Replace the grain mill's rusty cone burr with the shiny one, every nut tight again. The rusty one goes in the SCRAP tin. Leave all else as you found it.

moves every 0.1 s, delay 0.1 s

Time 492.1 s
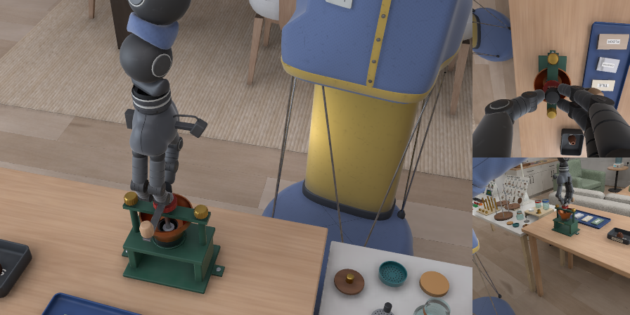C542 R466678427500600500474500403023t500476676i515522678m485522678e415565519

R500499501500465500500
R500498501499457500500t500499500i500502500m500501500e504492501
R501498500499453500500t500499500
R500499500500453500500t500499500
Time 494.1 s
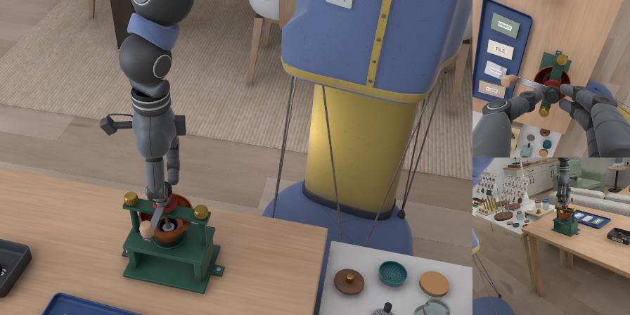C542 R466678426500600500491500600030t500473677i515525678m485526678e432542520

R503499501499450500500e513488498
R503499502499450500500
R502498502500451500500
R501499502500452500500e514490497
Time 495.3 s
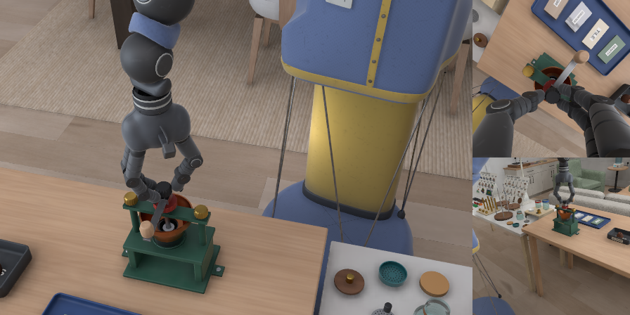C542 R466678426500600500405500468022t500477677i515522678m485521678e438536520

R502499500500524500500t500511496i500491498m500494498e472530499
R501499500500537500500t500508497i500493498
R501498500500546500500t500509497i500493498m500493498
R502498499500549500500t500511496m500493497
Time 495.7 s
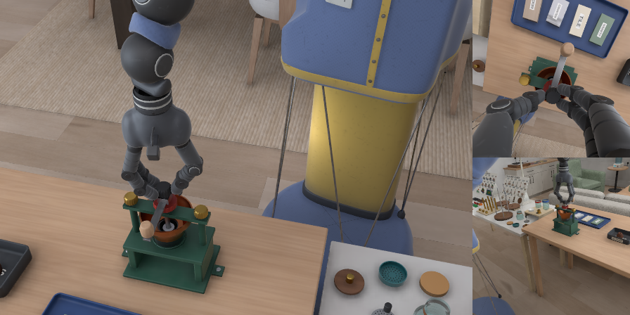C542 R467678426500600500402500519019t500479676i515520678m485521678e427547520

R501498499500549500500i500493497
R501499500501550501500t500510496e492514496
R501498500501550501500
R501498500500550500500e492513498
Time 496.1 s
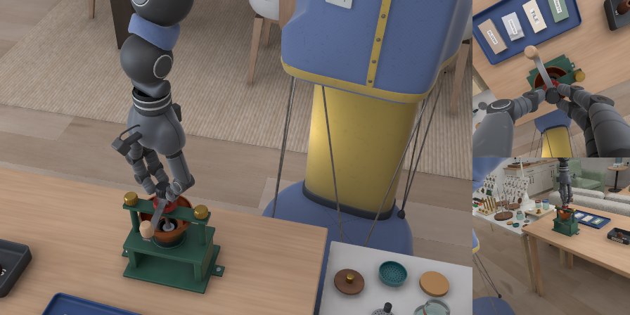C542 R466678426500600500434500575019t500479676i515520677m485520677e424552520

R500498500500549500500
R500498501500550500500
R501498501500550500500e493513498
R501498501501550500500
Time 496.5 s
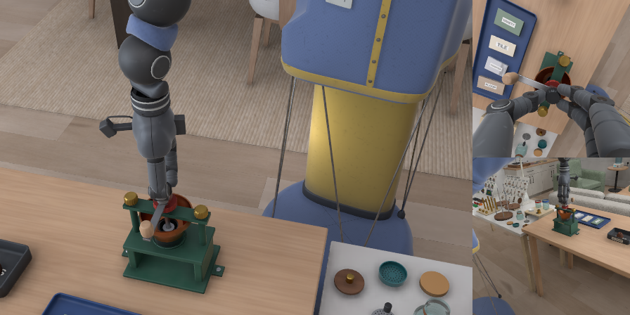C542 R466678425500600500512500599019t500479676i515520677m485521677e419558520

R501498501501549501500
R501498501500549501500e493512498
R501498501500549500500
R501498501500548500500e494511499
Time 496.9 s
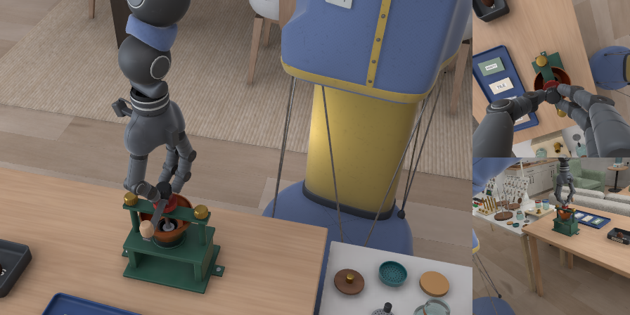C542 R465678426500600500576500565019t500479676i515520677m485521677e416563519

R501498501500548500500
R502498501500548500500
R501498501500548500500e495511499
R502498501500547500500
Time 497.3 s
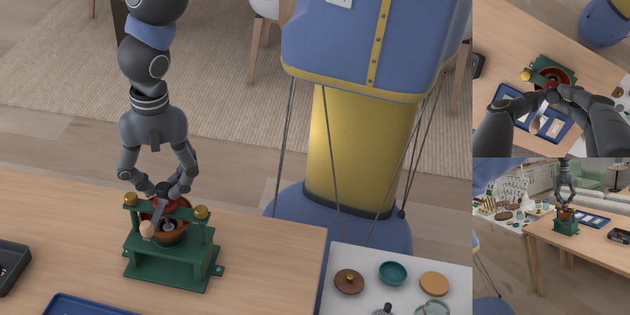C542 R465678426500600500600500499019t500479676i515520677m485521677e414567519

R502498501500547500500e496510498
R502498501500548500500
R502498501500548500500e495510499
R502498501500547500500
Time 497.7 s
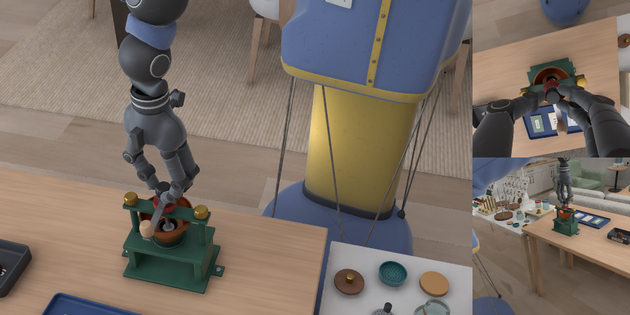C542 R465678427500600500575500434019t500479676i515520677m485521677e412571519

R503498500500547500500e496509499
R502498500500547500500
R503498500500546500500e501498500
R502498500500544500500e504490502
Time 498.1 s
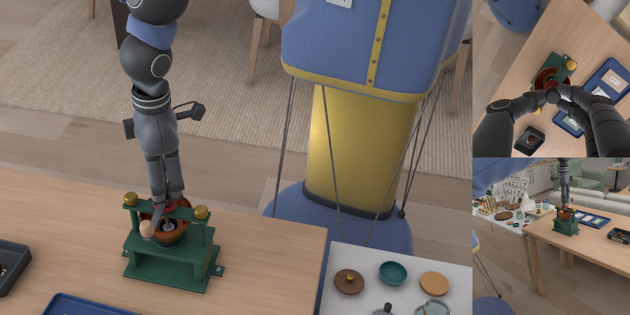C542 R466679427500600500515500401019t500479676i515520677m485520677e412573518

R502498500500537500500e506485502
R502498500500530500500e508482502
R502498500500518500500e506486502
hold
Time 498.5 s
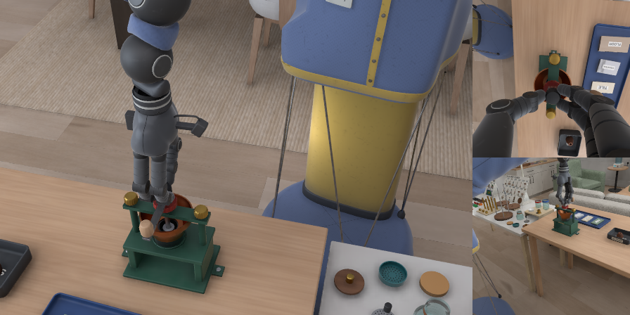C542 R466678427500600500473500404019t500479676i515520677m485520677e415567519

hold
Rt500508497i500495499m500495498
Rt500503499i500498499m500498499
Rt500499500i500501500m500501500
R501498501500497500500t500498500i500502500m500502500
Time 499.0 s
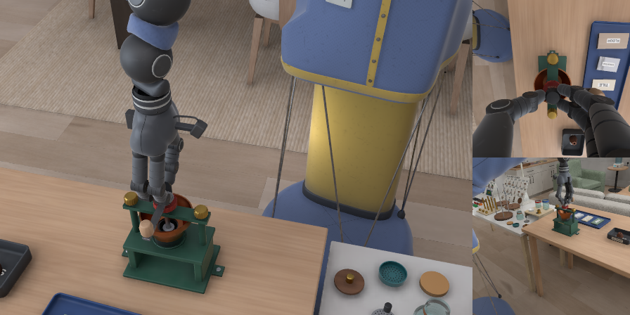C542 R466678427500600500471500404020t500478676i515521677m485521677e415565519

R501498501500488500500t500497500i500503500m500503500
R500498501500477500500
R500499501500465500500e503494501
R500499500499457500500t500499500
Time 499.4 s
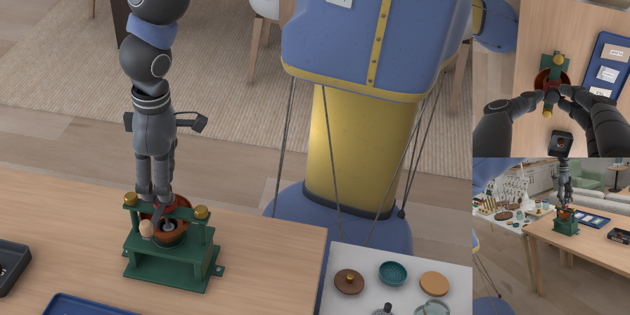C542 R466678427500600501503501400026t500475676i515523677m485524677e416564520

R501498500499453500500t500499500i500501500e505491501
R500499500500452500500t500499500m500501500
R501498499500452500500t500499500
R500498500500452500500i500501501m500501501e506491500
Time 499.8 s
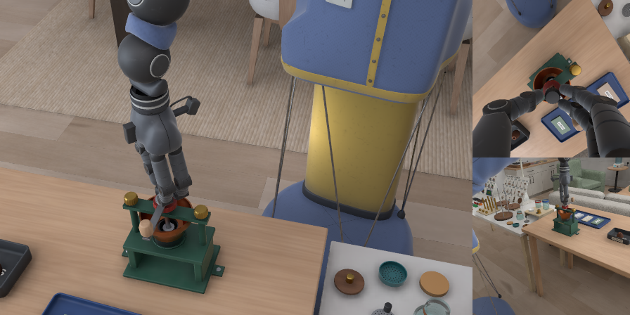C542 R465678427500600500561500421027t500474676i515524677m485524677e418560520

R500498500499451500500
R501498500499451500500e507490499
R502499499500451500500t500499500
R502499499500451500500e509490497
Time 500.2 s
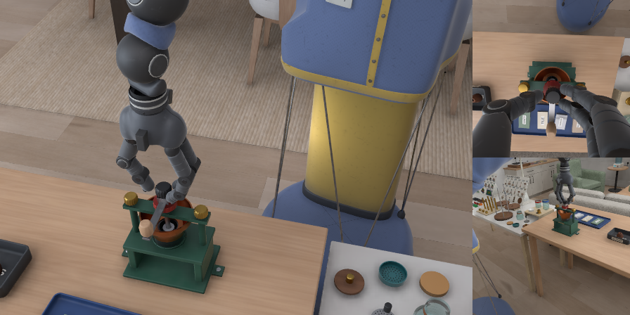C542 R465678426500600500598500482029t500474676i515525678m485525678e421556520

R501499499499451500500
R502497500499450500500e509489500
R502498500500450500500
R502498500500451500500e511489497
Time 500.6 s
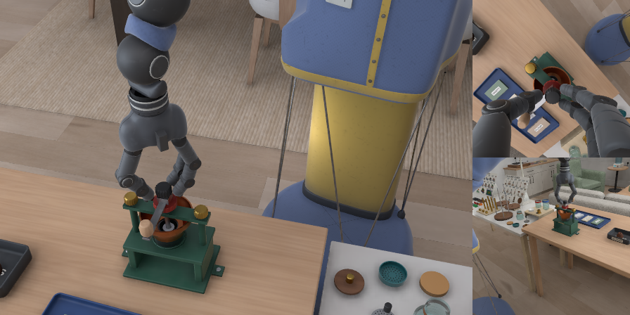C542 R465678426500600500579499562030t500473676i515525678m485525678e426549520

R502499500499451500500
R503499500499451500500e510489498
R503498500500451500500
R503498500500451500500e512489498
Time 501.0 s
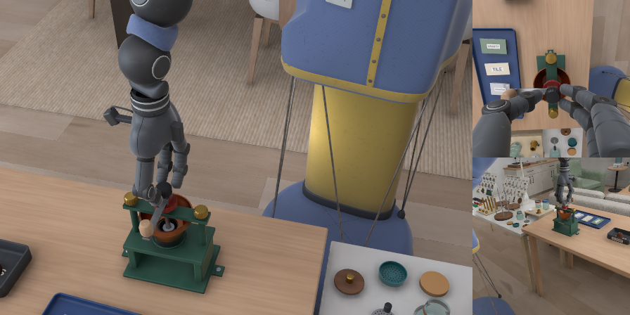C542 R466678426500600501517499599030t500473676i515525678m485525678e431543519

R502499501499450500500
R502498501499450500500e512488499
R502498501500451500500
R502498501500451500500
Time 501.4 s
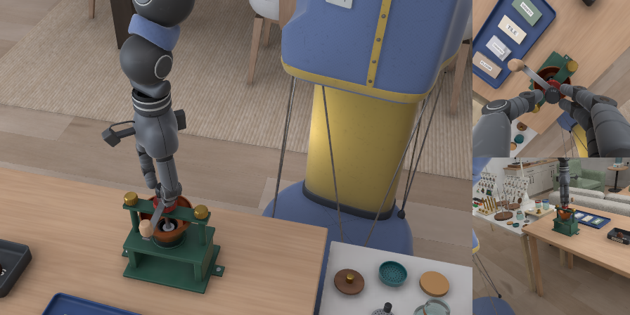C542 R466678426500600500445500584030t500473676i515525678m485525678e437537519

R502499502500451500500e513489499
R501499502500452500500
R502498502499453500500
R502498502499453499500e501499500
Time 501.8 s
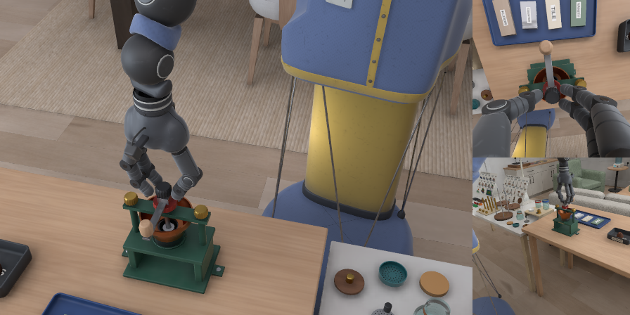C542 R466678426500600500406500534030t500473676i515525678m485525678e442533519

R501498502500456500500t500504500i500494500m500495500e494505499
R501499501500463500500e487512499
R501499501500473500500m500495500e483516500
R501499501500486500500t500504501i500500499m500496500e484515500
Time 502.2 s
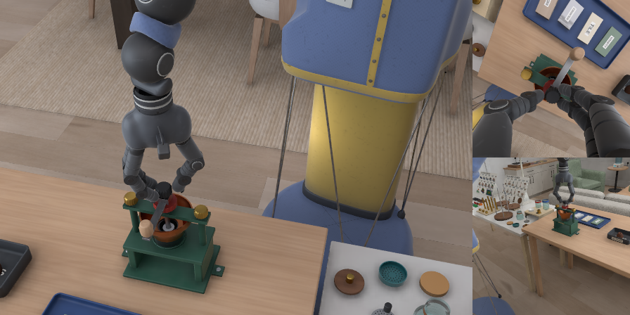C542 R466678426500600500404500471023t500476676i515522679m485521678e439535520

R502498501500499500500t500502499i500496498m500498499e485515499
R503499500500513500500t500506498i500493498m500495498e478524498
R502499500500526500500t500507497i500492498m500494498e473531498
R501499500500538500500t500507497i500492498m500492497
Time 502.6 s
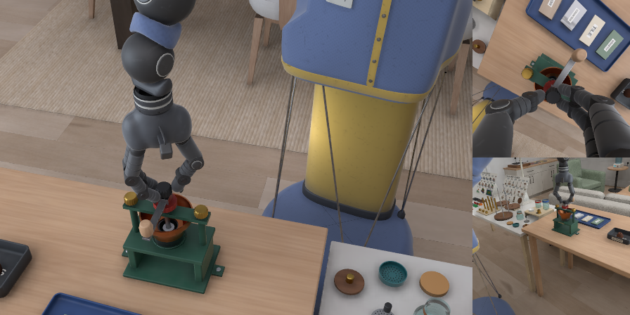C542 R466678426500600500401500486020t500478676i515520678m485520678e430544520

R502499500500547500500t500508497i500492498m500492497
R502498499501549501500t500510496i500492497m500492497
R502498499501550500500
R501499499500550500500e491514498
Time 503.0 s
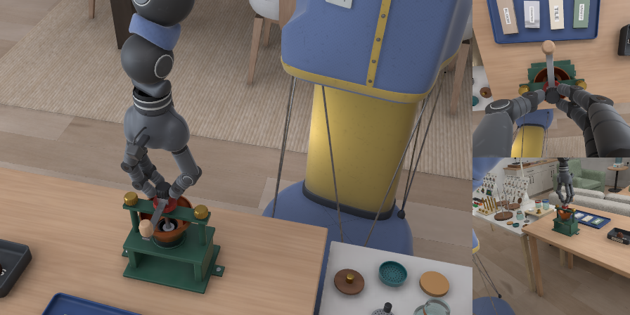C542 R466678426500600500416500555019t500479676i515520678m485520678e425551519

R501498500500550500500t500509497
R501498500500550500500
R501498500500549500500e492514497
R501498500500550501500
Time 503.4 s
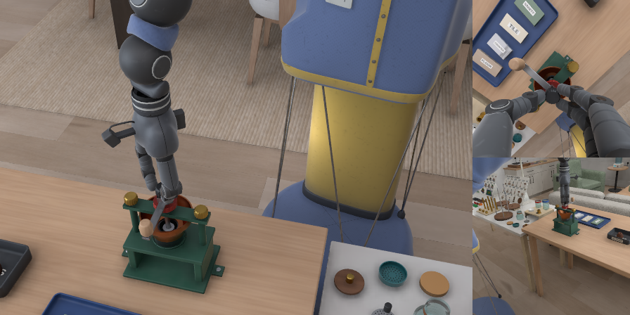C542 R466678426500600500467500594019t500478676i515520678m485520678e422555520

R501498500501550501500
R500498500500550500500e493513498
R500499500500550500500
R501498501500549500500
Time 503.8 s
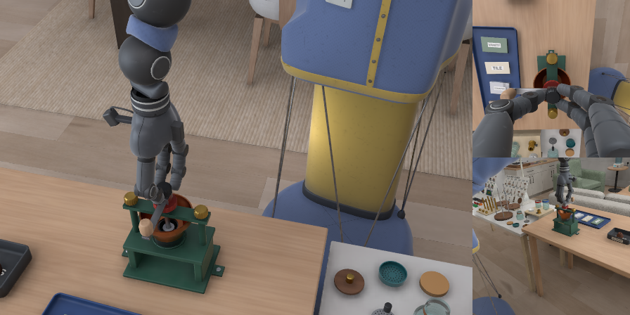C542 R465678426500600500549500587019t500478676i515520678m485520678e418561519

R501498501500549500500e494512499
R501498501500548500500
R501498501500548500500e495511498
R501498501500548500500
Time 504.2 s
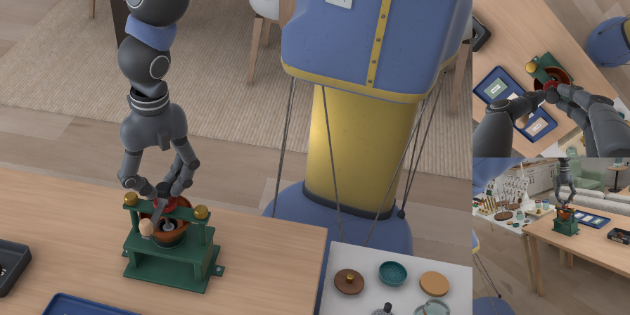C542 R465678426500600500591500542019t500478676i515520678m485520678e416565519

R501498501500548500500e495511499
R501498501500547500500
R501498501500548500500e495510499
R502498501500547500500
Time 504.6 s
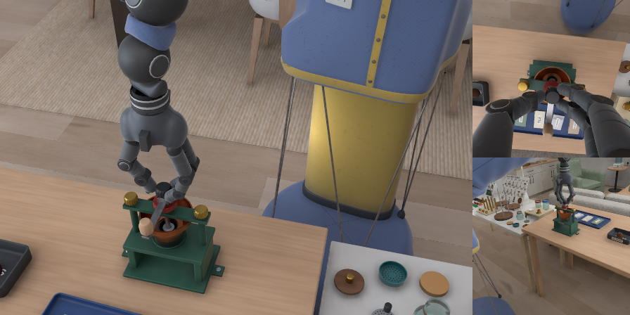C542 R465679427500600500596500471019t500479676i515520678m485520678e414569519

R502498501501547500500
R502498501501548500500e497509498
R502498501500548500500
R502498501500546501500e496508500
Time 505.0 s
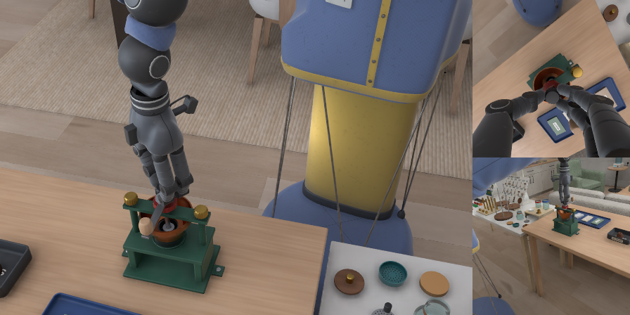C542 R465678427500600500554500416019t500478676i515520678m485520678e412572519

R502498501500545500500e502496500
R502498501500543500500e504489502
R502498501500537500500e506486502
R502498501500529500500e509482502
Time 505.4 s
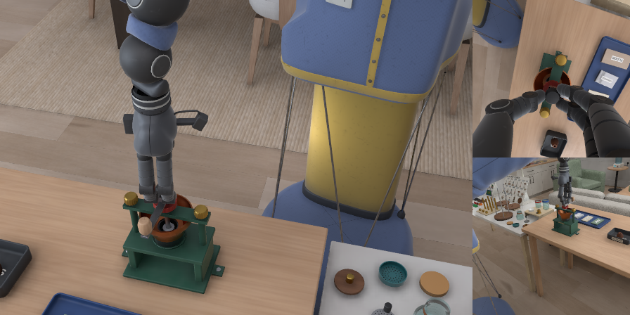C542 R466679427500600500491500400019t500478676i515519677m485520678e413571519

R502498501500517500500
hold
hold
Rt500507498i500495499m500493498
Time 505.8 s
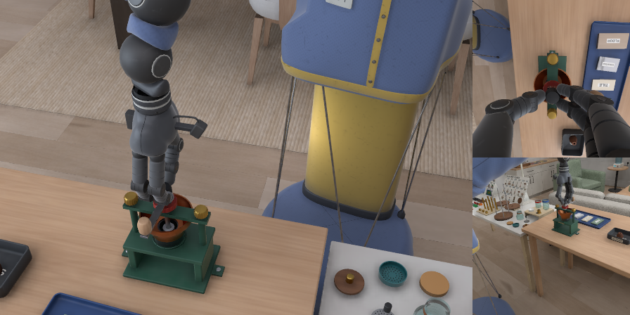C542 R466678427500600500471500404019t500478676i515519678m485520678e415566519

Rt500502499i500498499m500498499
Rt500499500i500501500m500501500
Rt500498500i500502500m500502500
Rt500497500i500503500m500503500
hold
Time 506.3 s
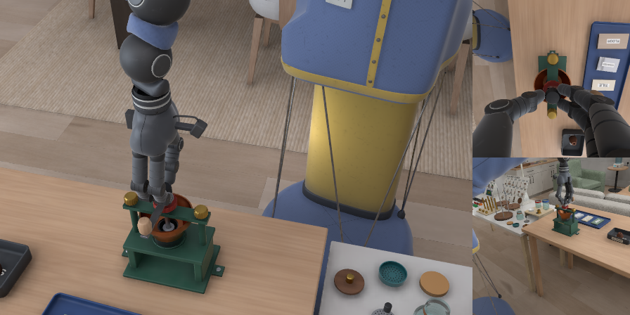C542 R466678427500600500471500404023t500477676i515522678m485522678e415566520

R501498500
R501491500
R502482501t500497500i500504500m500504500e503491503
R502474501t500488500i500513500m500513500e508481505
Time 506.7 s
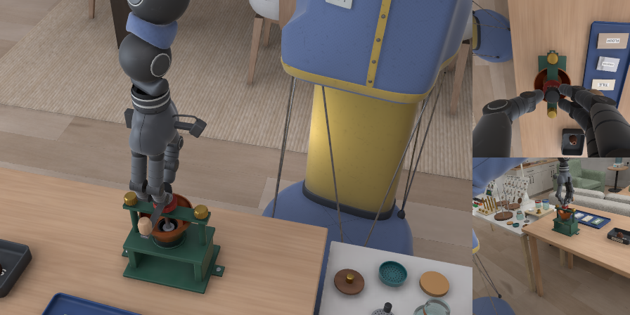C542 R466676427501600500471500404027t500475676i515523678m485524678e415564520

R502470500t500479501i500521500m500521500e514471507
R501466500t500474501i500527500m500526500e513473508
R501463500t500472500i500528500m500528500e510479508
R501470501t500472500i500529500m500528500
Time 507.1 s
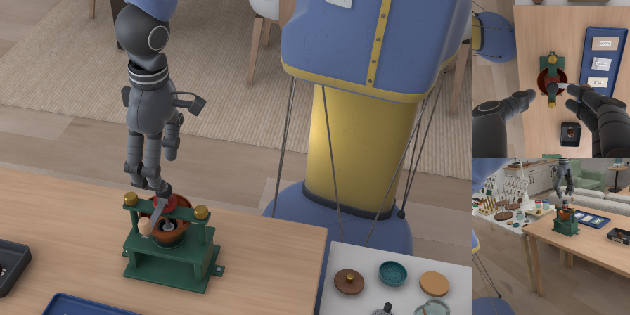C542 R466663427500600500471500404072t500452677i515546678m485547678e421552524

R501480501t500474500i500528500m500528500
R501489500t500472500i500526500m500522500
Rt500478499i500518500m500517500
R502499501500500501500t500487499i500513499m500514499
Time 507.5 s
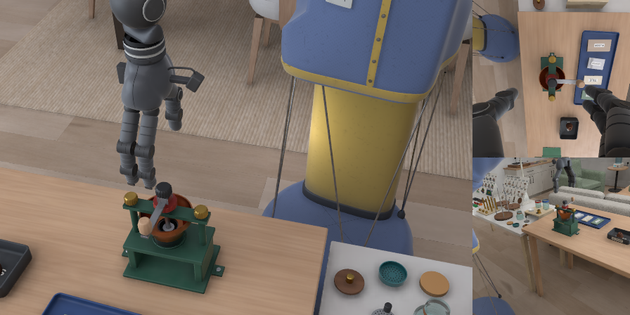C542 R466656427501600500471500404140t500417678i515581679m485579679e422550526

Rt500495499i500507499
Rt500498500
hold
hold
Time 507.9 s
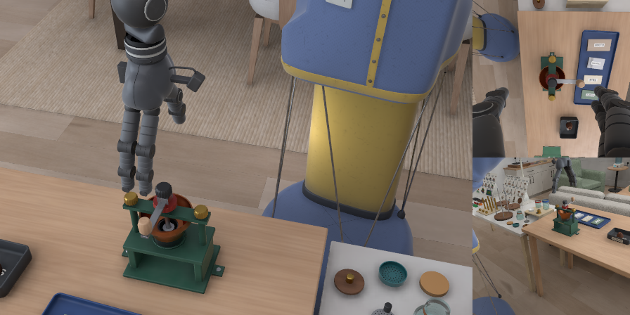C542 R466656427500600500471500404152t500408676i515590678m485590678e422550525

R501499500
hold
hold
hold
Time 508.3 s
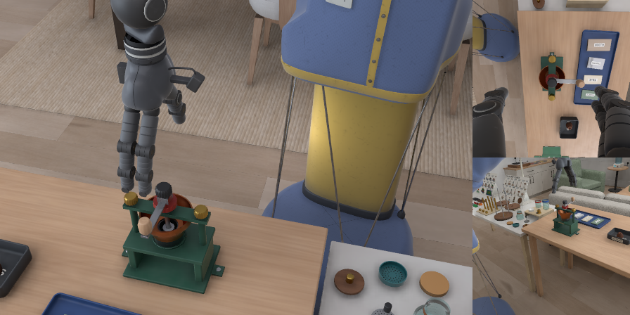C542 R466656427500600500471500404152t500408677i515590678m485590678e422550525

hold
hold
hold
hold
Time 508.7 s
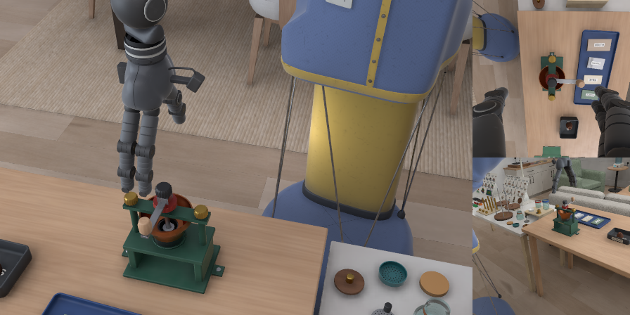C542 R466656427500600500471500404152t500408677i515590678m485590678e422550525

hold
hold
hold
hold
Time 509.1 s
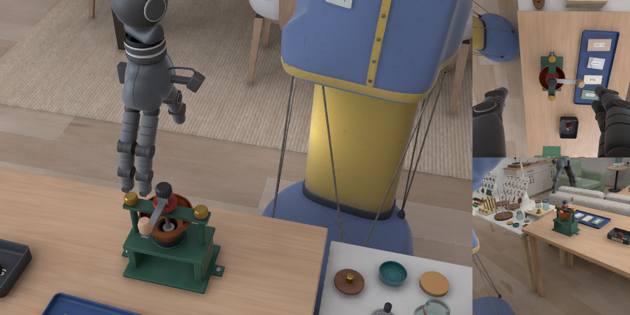C542 R466656427500600500471500404152t500408677i515590678m485590678e422550525

done
